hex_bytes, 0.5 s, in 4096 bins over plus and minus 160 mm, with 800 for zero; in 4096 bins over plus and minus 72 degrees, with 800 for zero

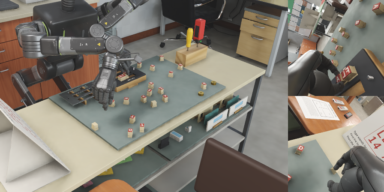R -106 694 1065, 0 100 0, -31 0 -95, 15, tips 15 26 124, 15 68 125, 7 43 74, -10 40 66, -22 39 59. L -55 719 1387, 35 91 20, -73 13 67, 5, tips 16 -32 124, 17 -61 126, 7 -45 63, -10 -43 56, -22 -42 51. Base. Camera 793, 2 52 85, 100 -4 0

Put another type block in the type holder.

800800800800800800D6A8008008008008008008008008008008008008008008008297E58407807FF834FFF80381280B800800800800800800800800800800800800800800800
